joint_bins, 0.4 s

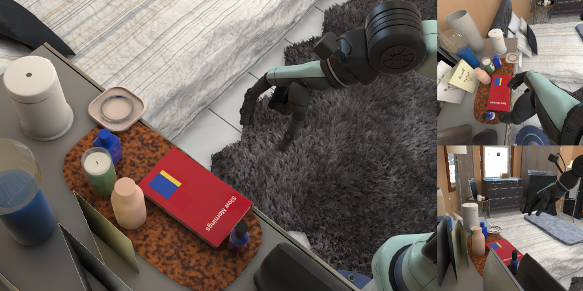R joints -38 -21 -49 91 -10 64 59, 426 -135 222, 38 54 -75, 56 -78 -28, 66, tips 15 6 124, 24 85 125, 6 88 125, -10 40 66, -21 39 60. Camera 576 290 931, -9 -49 -87, -100 8 6

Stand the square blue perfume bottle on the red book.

54 162 20 107 177 116 70 130 128 132 128 128 126 128 128 124 128 128 128 128 128 128 128
